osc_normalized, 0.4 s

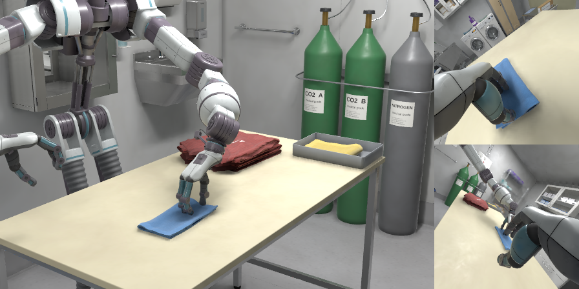R 576 -609 183, 18 46 -87, 30 81 50, 60, tips 21 18 153, 30 98 155, 6 98 155. L 798 -228 28, 0 -1 -100, -10 99 -1, 59, tips 21 -18 153, 30 -97 155, 6 -97 155. Base. Camera 2035 -1506 764, -64 71 -29, 74 67 0

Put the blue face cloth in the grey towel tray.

[0.000, 0.000, 0.000, 0.000, 0.000, 0.000, -0.01, 0.000, 0.000, 0.000, 0.000, 0.000, 0.000, 0.000, 0.000, 0.000, -0.027, -0.002, 0.001, 0.000, 0.000, 0.000, 0.02, 0.000, 0.000, 0.000, 0.000, 0.000, 0.000, 0.000, 0.000, 0.000, 0.000, 0.000, 0.000]
